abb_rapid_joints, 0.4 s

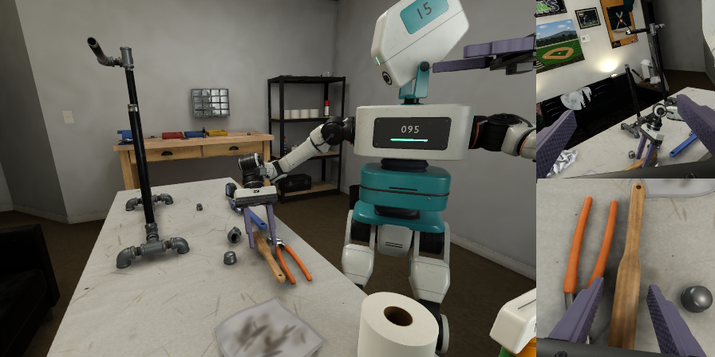R joints -12 53 22 116 -104 80 -28, 428 -370 39, 44 36 -82, 63 -77 0, 56. L joints 73 40 1 137 -74 73 23, 267 64 521, 28 -96 -7, -96 -28 -9, 128. Torso joints 250. Camera 1054 -62 424, -88 -40 -26, -41 91 -2
T_ROB_R: MoveAbsJ [-11.9,52.7,22.3,116.5,-104.2,80.1,-28.5], vmax, fine, tool0;
T_ROB_R: g_MoveTo 56.0;
T_ROB_L: MoveAbsJ [72.7,40.0,1.0,137.2,-74.0,73.2,23.3], vmax, fine, tool0;
T_ROB_L: g_MoveTo 128.0;
Set_torso [250.4];

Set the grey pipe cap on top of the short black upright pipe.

T_ROB_R: MoveAbsJ [-11.8,52.7,21.8,116.2,-104.3,79.9,-28.6], vmax, fine, tool0;
T_ROB_R: g_MoveTo 0.0;
